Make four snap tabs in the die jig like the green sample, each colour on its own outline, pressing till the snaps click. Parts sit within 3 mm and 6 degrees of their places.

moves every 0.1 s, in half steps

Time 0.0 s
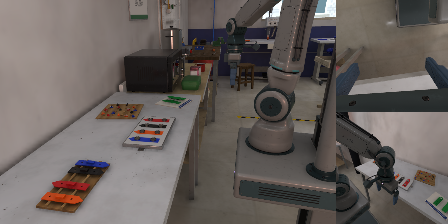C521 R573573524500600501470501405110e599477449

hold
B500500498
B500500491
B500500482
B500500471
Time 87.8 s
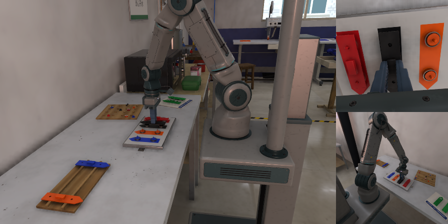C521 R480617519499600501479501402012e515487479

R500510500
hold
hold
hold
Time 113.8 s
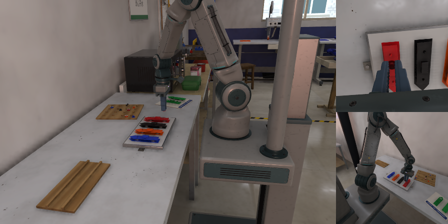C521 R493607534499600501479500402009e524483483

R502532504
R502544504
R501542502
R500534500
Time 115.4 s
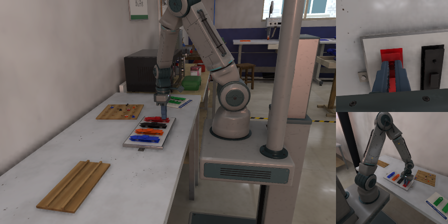C521 R493619535500600500479500402009e515488488

R502500499500500500510
hold
hold
hold
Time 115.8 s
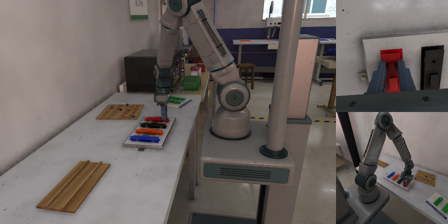C521 R493619534500600500479500402019e515488488

R500496500
R498480501
R493462505500500500507e518488480
R473454524500502500500e504496483
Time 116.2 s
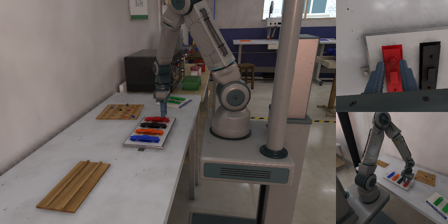C521 R492613535500600500479500402026e517487486

R446460548500506500500
R420476574500508500500
R406490586500508500500
R399498591500510500500
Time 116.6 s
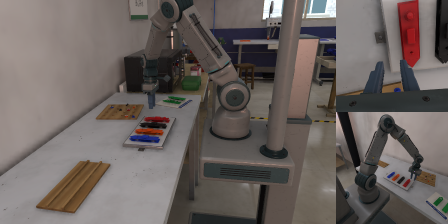C521 R478609548500600500474500403026e508492489

R399500591500510500500
R400500593500510500500e427574549
R399502591501508502500e433580553
R405508584501506502500
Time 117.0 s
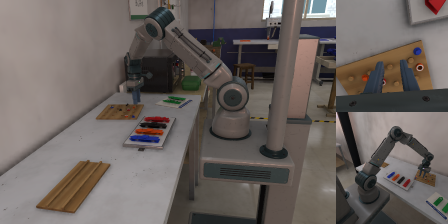C521 R454609569500600500467500406026e493507500

R416514575
R437514558
R460510538
R481504517
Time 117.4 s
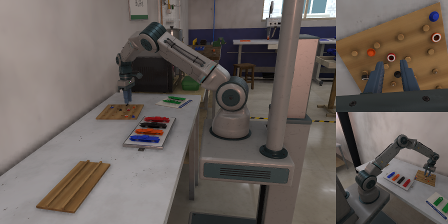C521 R442612580500600500466500406026e487521510

hold
hold
hold
R500516500
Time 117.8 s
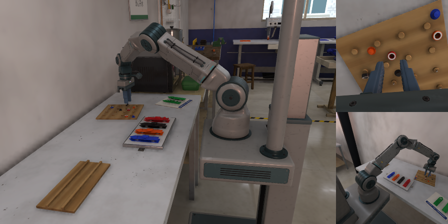C521 R442612580500600500466500406026e486521511

R501534502
R501546502
R500546500
R499538498
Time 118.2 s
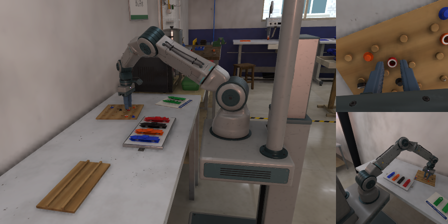C521 R442621580500600500466500406026e485525512

R500524500
R501510502
hold
hold
R500500500502500499474
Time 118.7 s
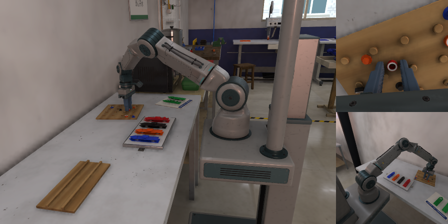C521 R442623580500600500466500406026e484526513

hold
hold
hold
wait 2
R500480500
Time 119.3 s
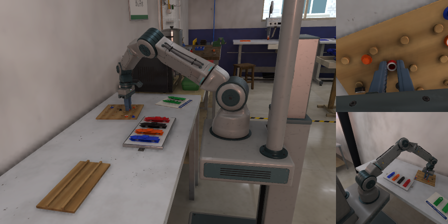C521 R442623580500600501466501406015e484526512

R502458495
R522442474500498500500e517452467
R543442446498494501500e527428446
R563452418498490501500
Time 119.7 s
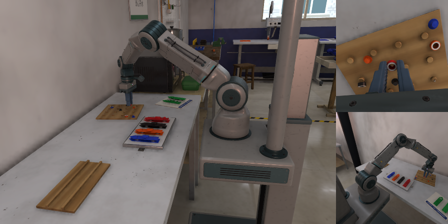C521 R446613575500600500468500405015e488517506

R578468401500488500500
R586480393499488498500
R586482393499488498500
R582490399499492498500
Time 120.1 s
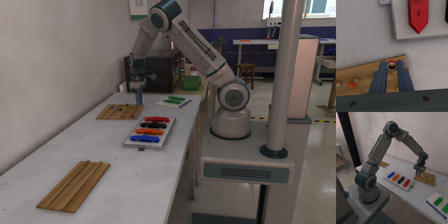C521 R463607554499600501476500403015e501498492

R572498408499496498500
R554502432499498498500
R536502457
R518502480e509494485
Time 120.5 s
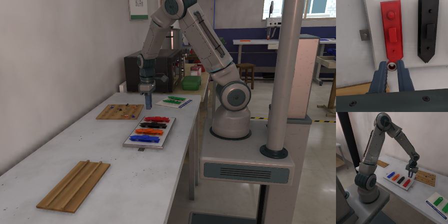C521 R475607539500600500478500402015e512490484

hold
hold
hold
R500516500
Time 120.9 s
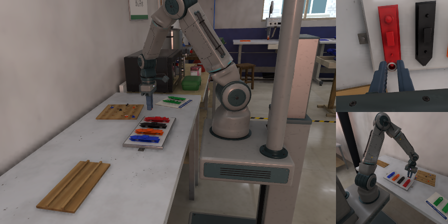C521 R476607538500600500478500402015e512490483

R500532500
R501544502
R500542500
R500534500
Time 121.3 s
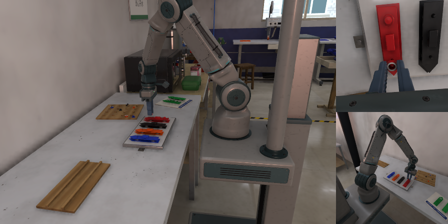C521 R476615538500600500478500402015e507493486

R500524500
R500518500
R500518500
R500520500
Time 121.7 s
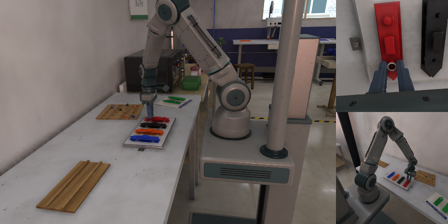C521 R476618538500600500478500402015e505494487

R500526500
hold
hold
hold
R500512500
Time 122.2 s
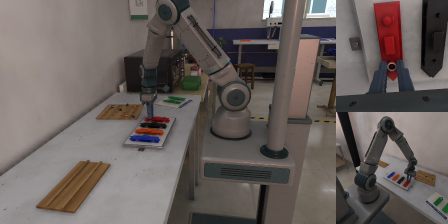C521 R476619538499600500478500402015e505494487

R502502499
R502500499
R502500499502500499510
hold
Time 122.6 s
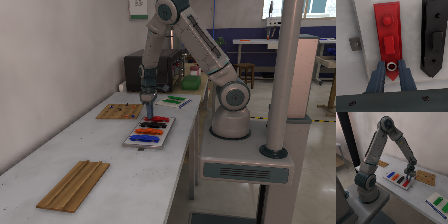C521 R476619538500600501478501402025e505494487

R500496500
R500482500
R495466504498500501494
R478456520
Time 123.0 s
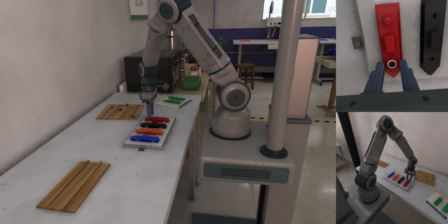C521 R475615538500600501478501402023e507493486

R457456542
R432470567e458532519
R415488583
R407498590
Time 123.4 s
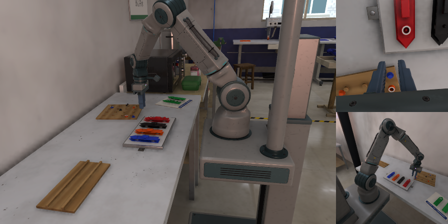C521 R463609551500600500478500402019e500498490

R405500591
R407500590
R406504588
R415510583
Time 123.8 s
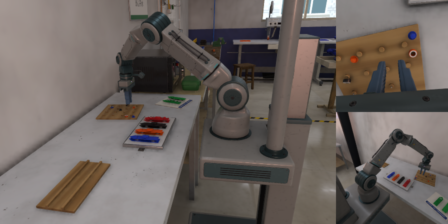C521 R446609567501600500478500402019e489514503

R426514572
R446512553
R464510534
R483504516
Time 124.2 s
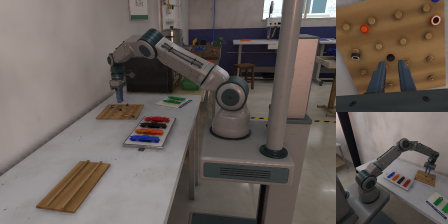C521 R431611581500600500478500402019e484528514

hold
hold
hold
R498516501e492512497
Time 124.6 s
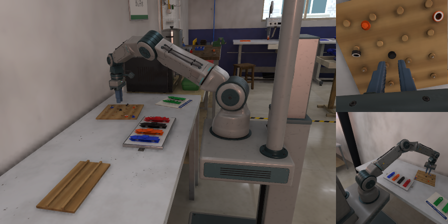C521 R431612581500600500478500402019e484529515

R500534500
R499548498
R500546500
R501538502
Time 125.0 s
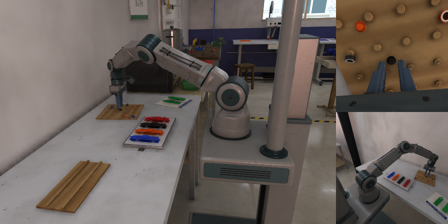C521 R430620581500600500478500402019e482533515

R500524500
hold
hold
R500500500
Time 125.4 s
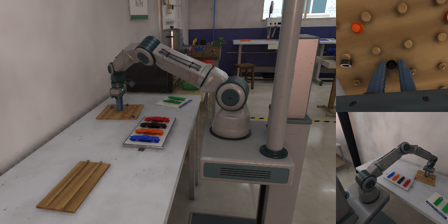C521 R430623581500600500478500402019e481534515

R500500500500500500480
hold
hold
hold
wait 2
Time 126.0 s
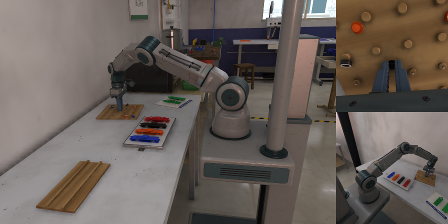C521 R430623581500600500478500402009e481534515

R500478500
R505458496
R525444472
R551446445
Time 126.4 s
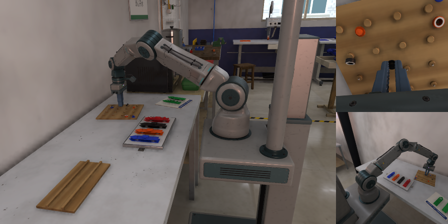C521 R434615578499600500478500402009e483528513

R574458418
R590476403e543400415
R597486395e551408414
R599488392
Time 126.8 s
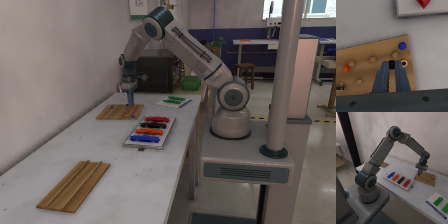C521 R452609558499600501478500402009e492507496

R599488392
R597488393
R597488393
R597490395
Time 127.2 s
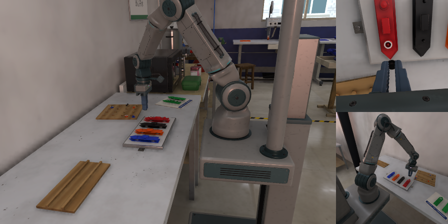C521 R472607535499600501478500402009e509491483

R593496399
R582502410e581460467
R561506432e560474478
R540506455e539486488
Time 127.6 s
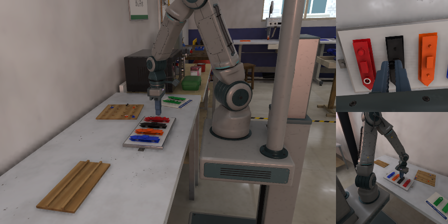C521 R486607520499600501478500402009e526482476

R520504481
hold
R500500500
hold
R500502500
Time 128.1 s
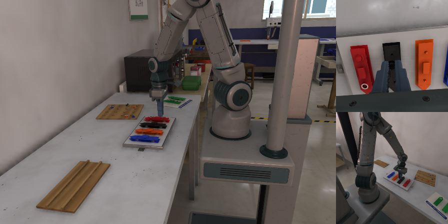C521 R489608517500600500478500402009e529481476

R500516500
R500532500501500502500
R500540500
R500540500501500502500
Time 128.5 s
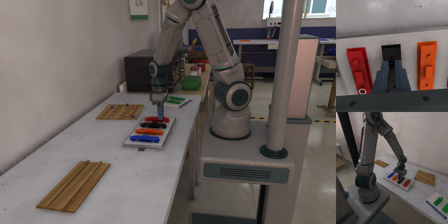C521 R489613517499600501478501402009e523483477

R500532500
R500524500
R500518500
R500518500
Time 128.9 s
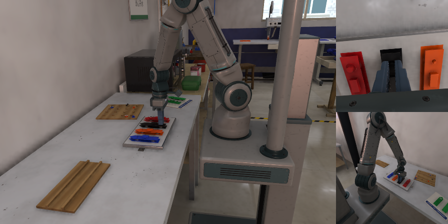C521 R489618517499600501478501402009e519486479

R500518500
R500524500
hold
hold
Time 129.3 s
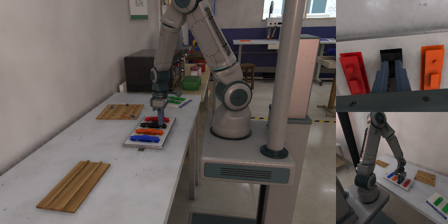C521 R489619517498600501478500402009e518486479

hold
R500512500
R500502500
R500500500
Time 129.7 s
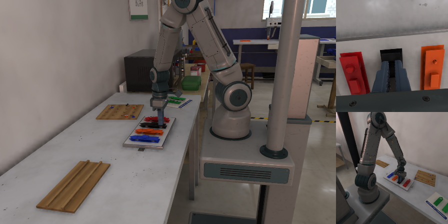C521 R489619517499600501478501402009e518486479

R502500499500500500510
hold
R500500500
hold
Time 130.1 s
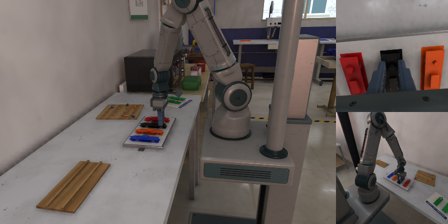C521 R489619517499600501478501402019e519486479

R500496500
R500480500
R495464504500500500507
R480456530
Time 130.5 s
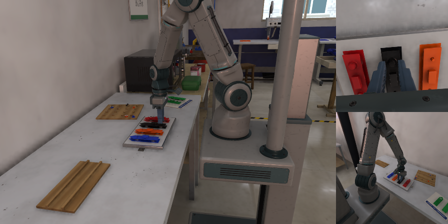C521 R489615517499600501478501402019e522484478

R462458559
R444474590e450524521
R431490606e423540534
R426498615e416550548
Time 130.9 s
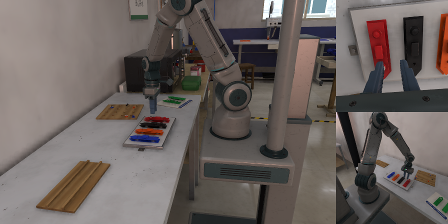C521 R478609534499600501478500402026e514488482

R427498617e423554555
R429498616500500500500
R428500614
R427500617500500500500
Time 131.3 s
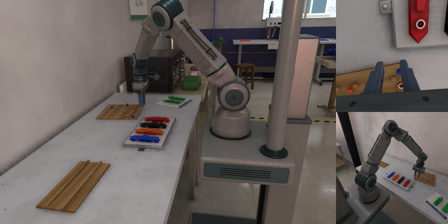C521 R463609558500600500478500402026e499500494

R429498616
R427498617
R428502614
R431508606
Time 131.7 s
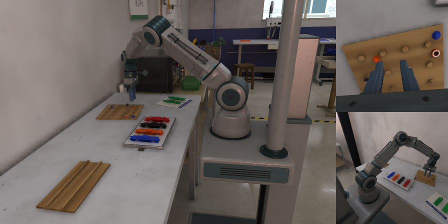C521 R448609582500600500479500402026e490517512

R437512595
R454510571
R471508544
R486504519
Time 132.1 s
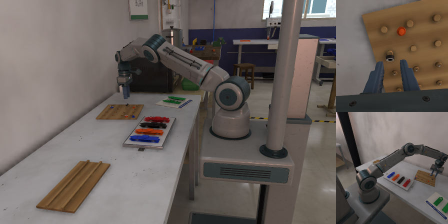C521 R439611597500600500478500402026e487534526

hold
R498500501
R500498500500500500500
hold
R500500500
R500502500
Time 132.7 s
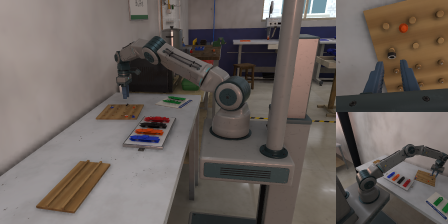C521 R437611598500600500478500402026e487535527

R498516501
R498534501e490520497
R500546500500502500500
R500548500
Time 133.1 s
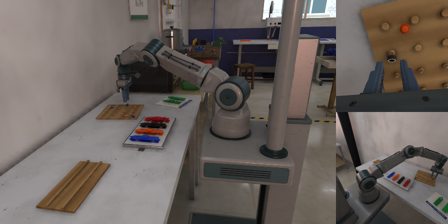C521 R437616598500600500478500402026e486539527

R501536502
R500524500
R500510500
hold
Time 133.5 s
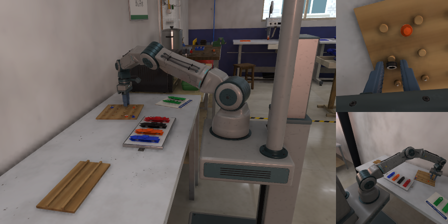C521 R437623598500600500478500403026e485541528

hold
R500500500500500500474
hold
hold
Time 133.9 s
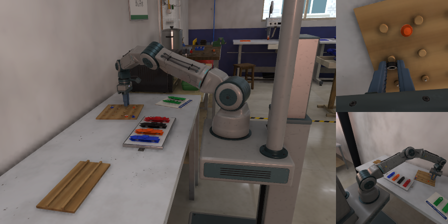C521 R437623598500600500478500403017e485541528

hold
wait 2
R488494503
R478492505
R478500505
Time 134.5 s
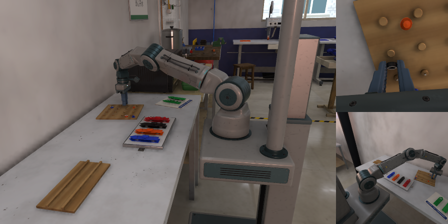C521 R435622599500600500478500403017e485543529

R484506504
hold
R498502501500500500510
hold
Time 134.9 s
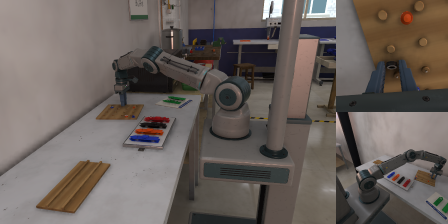C521 R433623599500600500478500403027e485546530

hold
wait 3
R502502499
R506502498
R508502499
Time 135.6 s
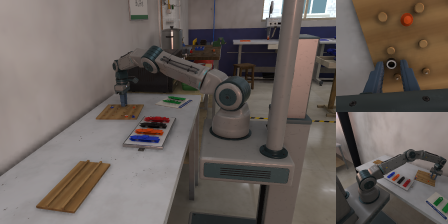C521 R433623599500600500478500403027e485546530

R506502500
hold
hold
R502500499502500499473
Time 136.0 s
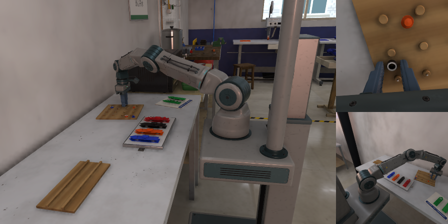C521 R434623599500600500478500403027e485545530

R502500499
R500500500500500500500
R500500500
hold
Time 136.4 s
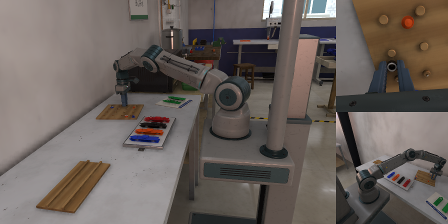C521 R434623599500600500477500403016e485545529

hold
R500478500
R502458495
R517442467
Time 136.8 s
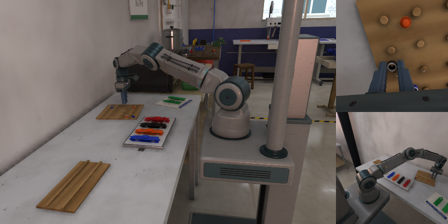C521 R435618598500600500477500403016e486542529

R532446431
R547458399
R559476381e514390393
R562486373e525400392
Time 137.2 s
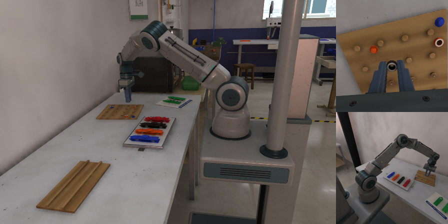C521 R443611580499600501478501403016e487519510

R563486368e537408400
R563486370e546416407
R563488370e555424413
R562488371499498498500e562430420
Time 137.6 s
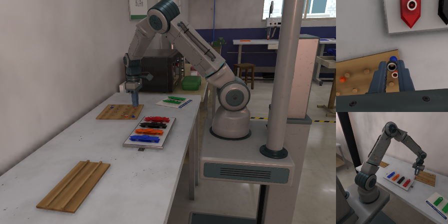C521 R458608550499600501478501402016e497501491

R560490374e569436426
R558494379e568446435
R552502390e562458446
R540504419e546472464
